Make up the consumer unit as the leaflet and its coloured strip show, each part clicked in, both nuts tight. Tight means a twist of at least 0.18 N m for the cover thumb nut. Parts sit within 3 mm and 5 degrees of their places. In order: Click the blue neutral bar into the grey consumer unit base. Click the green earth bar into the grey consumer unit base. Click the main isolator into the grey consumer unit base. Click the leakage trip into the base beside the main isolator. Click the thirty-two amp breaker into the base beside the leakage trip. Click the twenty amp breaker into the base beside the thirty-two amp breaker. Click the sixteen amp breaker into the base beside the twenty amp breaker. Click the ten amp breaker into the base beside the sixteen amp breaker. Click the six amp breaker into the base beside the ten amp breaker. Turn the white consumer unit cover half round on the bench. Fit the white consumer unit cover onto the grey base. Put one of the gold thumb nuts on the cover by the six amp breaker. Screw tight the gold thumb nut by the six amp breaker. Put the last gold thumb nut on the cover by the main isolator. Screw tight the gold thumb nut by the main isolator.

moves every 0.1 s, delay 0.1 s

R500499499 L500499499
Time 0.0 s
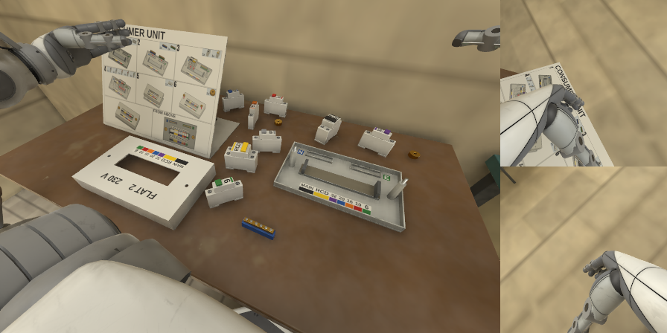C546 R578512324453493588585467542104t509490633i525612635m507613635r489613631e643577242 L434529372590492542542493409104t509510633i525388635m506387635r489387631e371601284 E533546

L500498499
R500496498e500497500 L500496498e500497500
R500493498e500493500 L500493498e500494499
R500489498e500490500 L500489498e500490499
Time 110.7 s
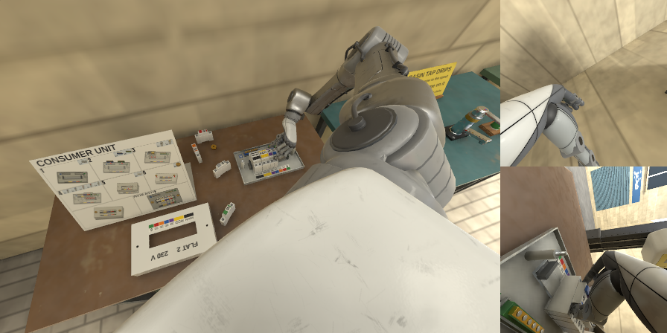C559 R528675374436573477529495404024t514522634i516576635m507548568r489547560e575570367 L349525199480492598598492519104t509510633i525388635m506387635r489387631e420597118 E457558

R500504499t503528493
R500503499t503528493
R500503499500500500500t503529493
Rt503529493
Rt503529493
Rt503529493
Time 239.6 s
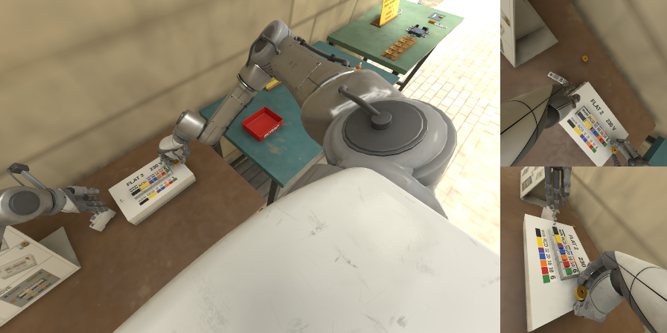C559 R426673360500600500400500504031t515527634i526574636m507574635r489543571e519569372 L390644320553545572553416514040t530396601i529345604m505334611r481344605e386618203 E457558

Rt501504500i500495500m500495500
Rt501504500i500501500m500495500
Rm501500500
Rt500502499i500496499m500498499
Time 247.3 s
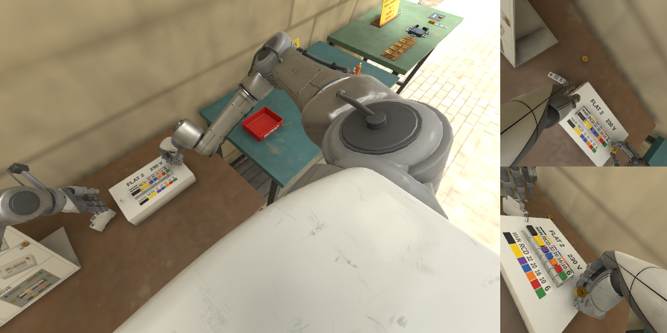C559 R426673360500600499411500545017t516534633i526567635m507567635r489545563e521575371 L390644320553545572553416514040t530396601i529345604m505334611r481344605e386618203 E457558

R500499499501551500500t500512497i498492498e476524486
R500499499500552500500t500512496m500494498r500502499
R500499499500552499500t500513496e467525479
R501499499501552499500t500513496
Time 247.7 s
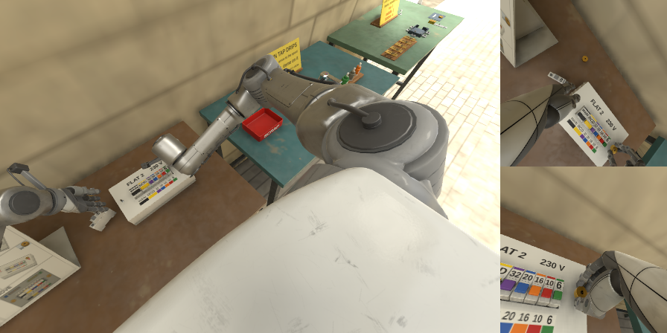C559 R426673360499600498466501594017t516534633i526567635m507567634r489546561e513585365 L390644320553545572553416514040t530396601i529345604m505334611r481344605e386618203 E457558

R501499499501553499500t500513496e463523473
R500499499501552499500t500513496
R500499499501547498500t500513496
R501499499500540499500t500514496e473513476
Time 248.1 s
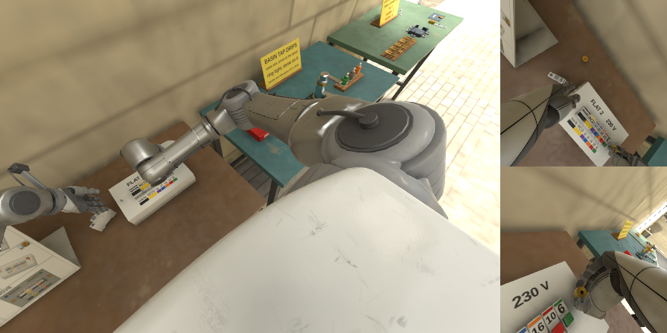C559 R426673360499600499542501591017t516534634i526566635m507567634r489547560e500595354 L390645320553545572553416514040t530396601i529345604m505334611r481344605e386618203 E457558

R501499499500532499500t500514496
R501499499500523499500t500513496
R501499499500513500500t500513496
Rt500513496
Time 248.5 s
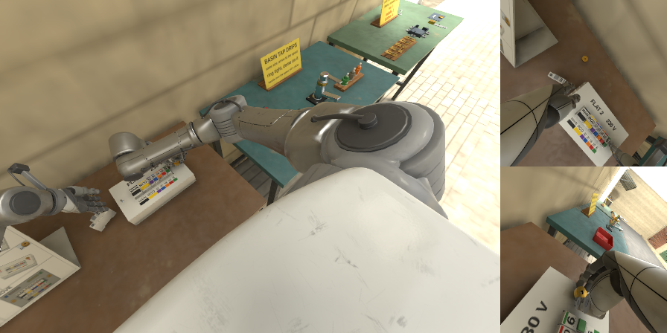C559 R426673360500600499576501565017t516534633i526567636m507567635r489547560e491600346 L390645320553545572553416514040t530396601i529345604m505334611r481344605e386618203 E457558

Rt500513496
Rt500513496
Rt500511497i499493498m500496499
Rt500505499i499497499m500498500
Rt500499500i499500500m500500499
Ri500501500m500500499
R501500499t500499500m500501500
Rt500499500i500501500m500501500
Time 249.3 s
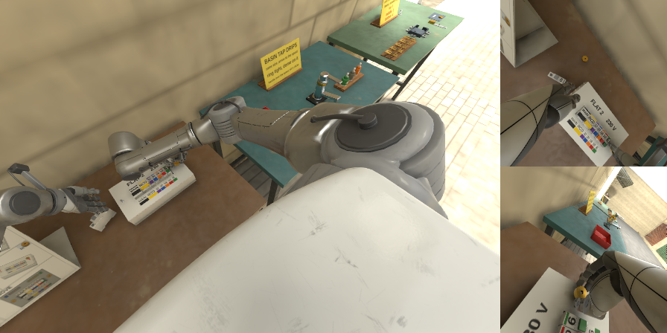C559 R426674360500600499577501564020t516532634i527569636m507568635r489547560e491600345 L390645320553545572553416514040t530396601i529345604m505334611r481344605e386618203 E457558

Rt500498500i499502500m500502500
Rt499495500i499506500m500506500r500499502
Ri499507499r500498506
Ri500504499r500497507
Ri500501500r500498507
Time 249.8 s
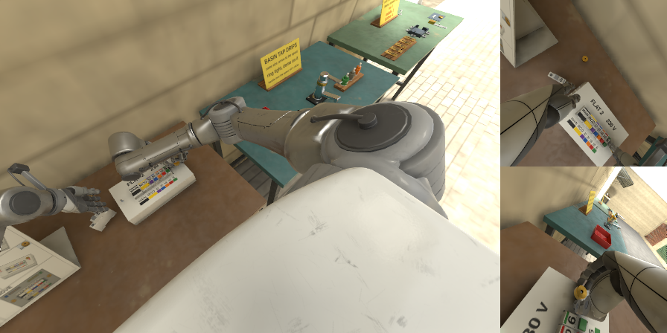C559 R426674360500600499577501564030t515528634i526574636m507574635r489546563e491600345 L390645320553545572553416514040t530396601i529345604m505334611r481344605e386618203 E457558

R502499500501494500500i500499500r500499505
R501499500501486500500
R501499499500477500500i500499500e511492514
R501499499500468500500
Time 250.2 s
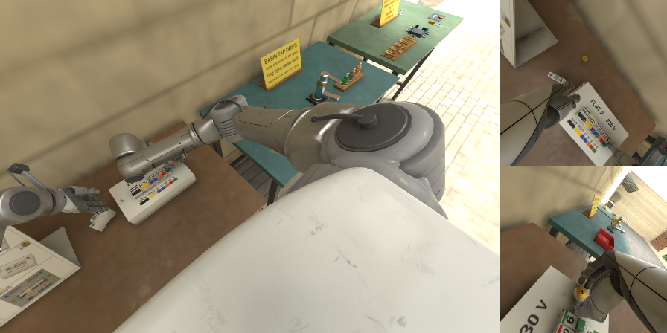C559 R426674360500600500570500571032t515527634i526575635m507575635r489543571e492600347 L390645320553545572553416514040t530396601i529345604m505334611r481344605e386618203 E457558

R502499500500460500500
R502499500500453501500e528481526
R502499500499449501500
R502498500499448500500e532475526
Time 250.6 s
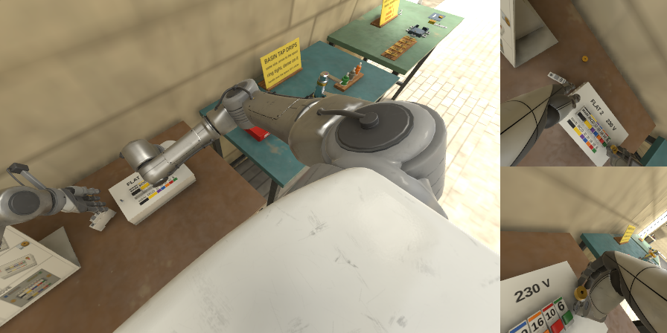C559 R426673360500600500519500598031t515527634i526575635m507575635r489543571e502593356 L390644320553545572553416514040t530396601i529345604m505334611r481344605e386618203 E457558

R502499500500449501500
R501499500499448501500e531475520
R501499500499448501500e527473518
R501499500499449501500
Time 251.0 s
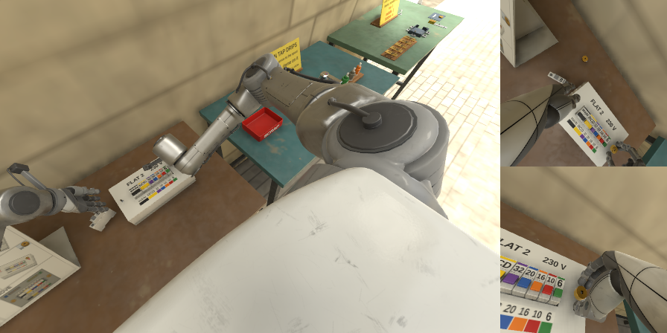C559 R426673360501600501444500583031t515527634i526575635m507575635r489543571e515583366 L390644320553545572553416514040t530396601i529345604m505334611r481344605e386618203 E457558

R501499500499453501500e515478510
R501499501499460501500
R501499501499469501500
R500499500499478501500
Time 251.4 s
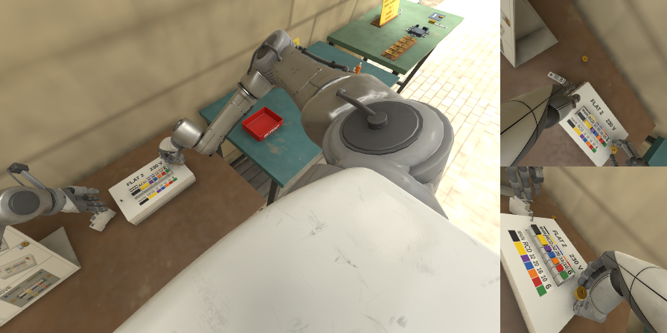C559 R426673360501600501404500527031t515527634i526575635m507575635r489543571e521573371 L390644320553545572553416514040t530396601i529345604m505334611r481344605e386618203 E457558

R500500500499488501500
hold
hold
R501499500500500500500
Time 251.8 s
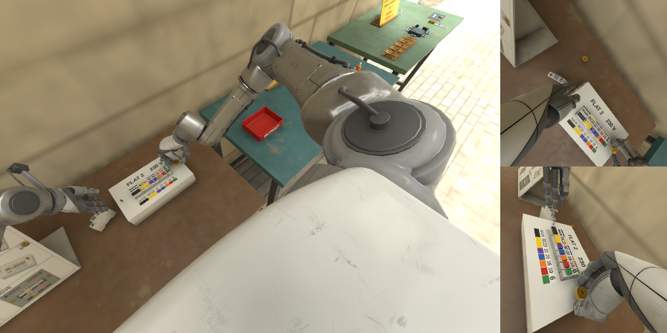C559 R426673360499600500400499506031t515527634i526575635m507575635r489543571e520570372 L390644320553545572553416514040t530396601i529345604m505334611r481344605e386618203 E457558

hold
hold
Rt500503500i500496500m500497500
Rm500496500
Rt500503500i500495500m500496500
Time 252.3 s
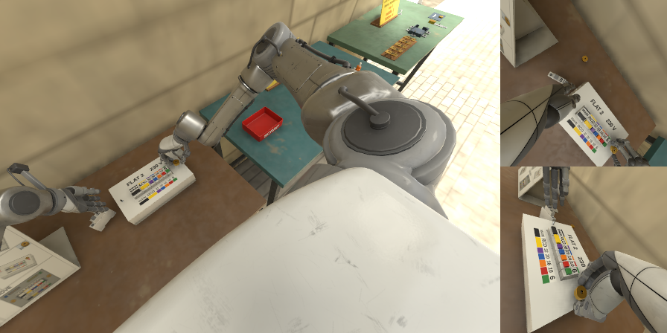C559 R426673360500600500400500506028t515529634i526572635m507573635r489543571e520570372 L390644320553545572553416514040t530396601i529345604m505334611r481344605e386618203 E457558

Rt500503500i500495500m500496500
Ri500495500m500496501
Rt500503501i500501500m500496501
R501500499t500503501m500501500
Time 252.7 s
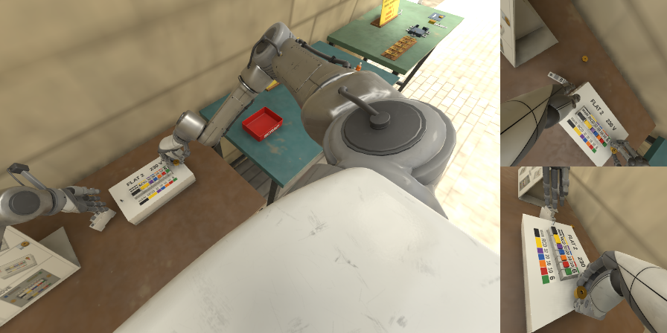C559 R426673360499600500400499506021t515531634i526569636m507569635r489543571e520570372 L390644320553545572553416514040t530396601i529345604m505334611r481344605e386618203 E457558

Rt500501500i500497499m500498499
Rt500505498i499494499m500495498r500500499
Rt500505498i499494499r500500497
Rt500507498i499494499m500495498
Rt500509497m500495498r500500497
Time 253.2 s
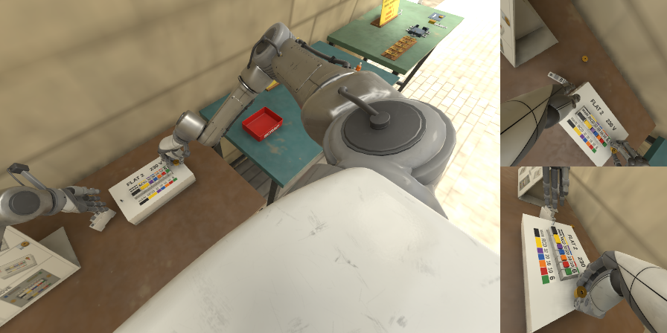C559 R426673360499600500400499506018t516533634i526568636m507567635r489544569e520570372 L390644320553545572553416514040t530396601i529345604m505334611r481344605e386618203 E457558

R501499499500506500500t500510497r500500497
R501499499500514500500t500510497i499494498m500494498r500500497
R501499499500524500500t500510497r500501497e503510498
R501499498500532500500t500511497i499493498r500501497
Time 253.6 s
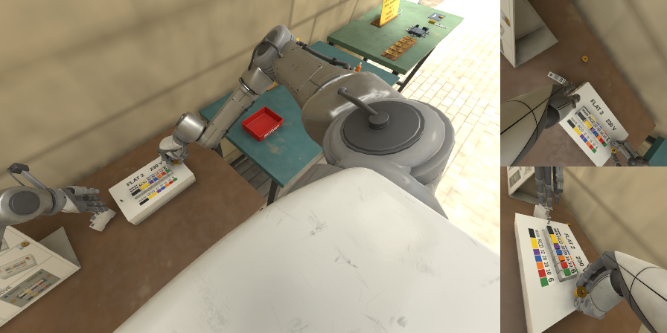C559 R426673360500600500401500516018t516533634i526567636m507567635r489544565e521572371 L390644320553545572553416514040t530396601i529345604m505334611r481344605e386618203 E457558

R500499498500540500500t501513496m499493497r500501497
R500499498500548500500t501514496i498492498e484523489
R500499498501552500500t501514496r500501498
R500499498501552499500t501513496m500494498e470525482
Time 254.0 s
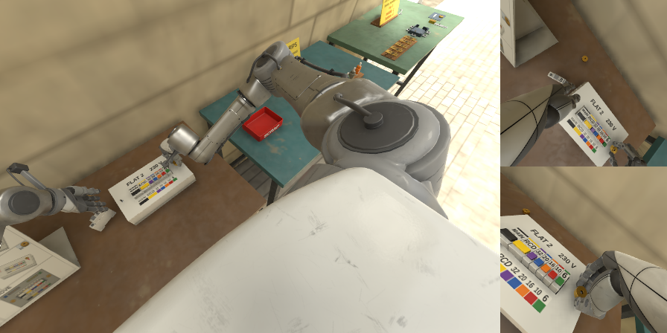C559 R426673360499600499427500568017t516534634i526567636m506566635r489545562e519580368 L390644320553545572553416514040t530396601i529345604m505334611r481344605e386618203 E457558

R500499498501552499500t501514496r500502499
R500499499501552499500t501514496e464523476
R500499499500552499500t500514496
R500499499501552499500t500514496
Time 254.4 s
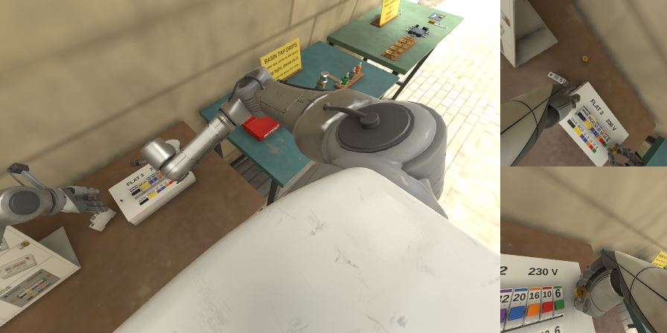C559 R426673360499600500496500600017t516533634i526567636m506566635r489547560e507591360 L390644320553545572553416514040t530396601i529345604m505334611r481344605e386618203 E457558

R500499498501547499500t500514496e468518472
R500499498500540499500t500514496
R500499499500531499500t500514496i499492497
R501499499501523499500t500513496
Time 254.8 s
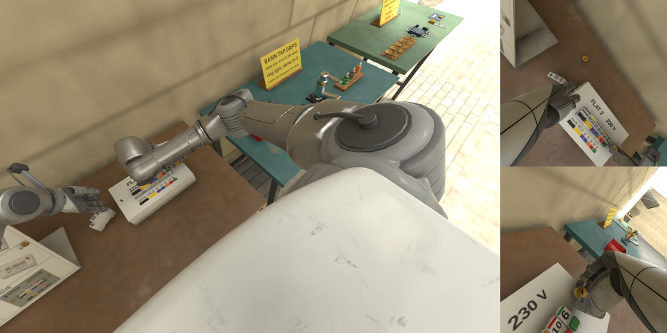C559 R426673360500600500561500580017t516534634i526567636m506566635r489547560e495599349 L390644320553545572553416514040t530396601i529345604m505334611r481344605e386618203 E457558

R501499499501514500500t500513496
R501499499500505500500t500512496i498493498m500495498
Rt500511497m500496499
Rt499509497i498494498m500497499
